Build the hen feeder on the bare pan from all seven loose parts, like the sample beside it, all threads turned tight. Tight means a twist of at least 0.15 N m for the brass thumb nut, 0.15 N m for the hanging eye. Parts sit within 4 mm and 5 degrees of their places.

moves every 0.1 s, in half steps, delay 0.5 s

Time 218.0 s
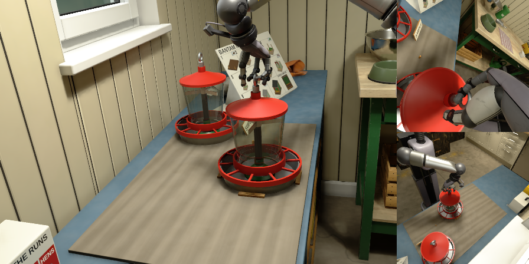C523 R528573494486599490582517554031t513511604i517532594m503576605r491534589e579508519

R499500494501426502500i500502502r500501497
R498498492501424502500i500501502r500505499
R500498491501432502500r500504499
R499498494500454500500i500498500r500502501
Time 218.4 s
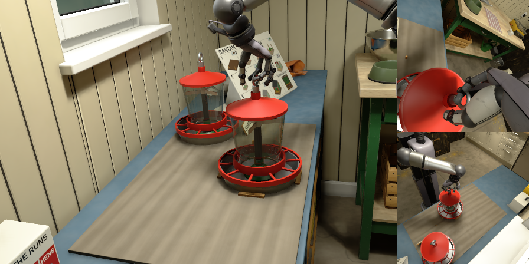C523 R529573494485599493590517540031t513511604i517532594m503576605r491531590e578509519

Ri500498498
Rr500499501
hold
hold
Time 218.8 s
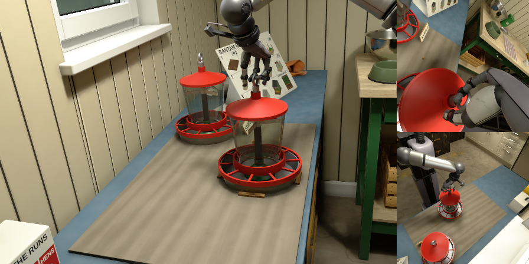C523 R529573494488599488569517570031t513511604i517534596m503576605r491532588e579508519

R501480497i501516508m500492500r499514509
R501462497t500497500i501537511m500495500r498533513
R503442498i501535510
R508434498i500525504r499522505e522468490
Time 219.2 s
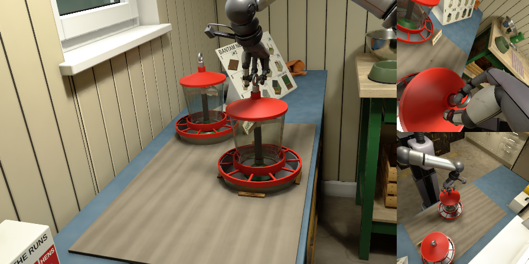C523 R529573493490599486558517580030t513511604i517532594m503576605r491533589e580507520

R518428499r500513501e532458487
R529426498i500504500e539454492
R540424498e545452498
R546426497e550450495
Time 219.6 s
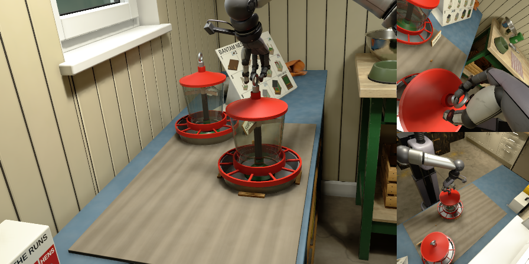C523 R528569493490599486558517580040t513510604i518554603m503571605r490552600e580506520

R545436498e547456494
R536448498
R522468499
R511482499
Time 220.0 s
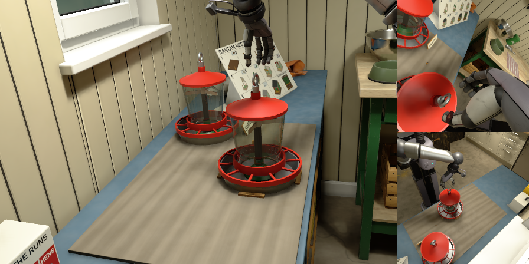C523 R531558493490598486558517580050t513508604i517570605m503571605r490570602e585500518

R503494498
hold
hold
hold
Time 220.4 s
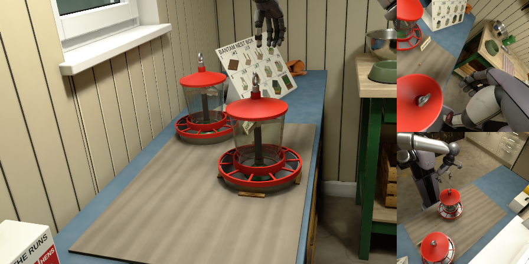C523 R538548493490598486558517580050t513508604i518571605m503571605r490571602e592493518

hold
hold
hold
hold
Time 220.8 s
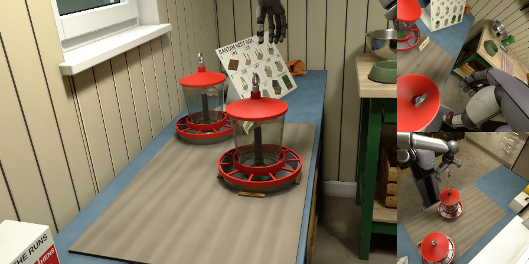C523 R539547493490598486558517580050t513508604i518571605m503571605r490571602e593492518

hold
hold
hold
hold
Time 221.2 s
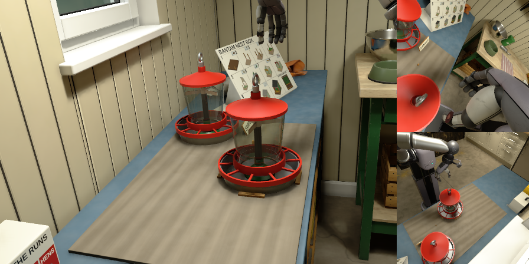C523 R539547493490598486558517580050t513508604i518571605m503571605r490571602e593492518

hold
hold
hold
hold
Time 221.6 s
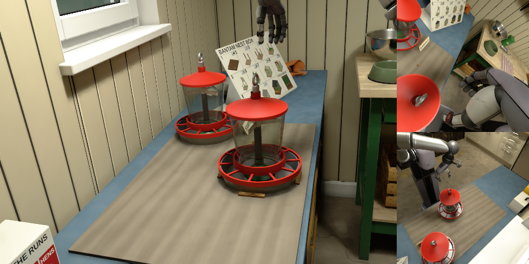C523 R539547493490598486558517580050t513508604i518571605m503571605r490571602e593492518

done
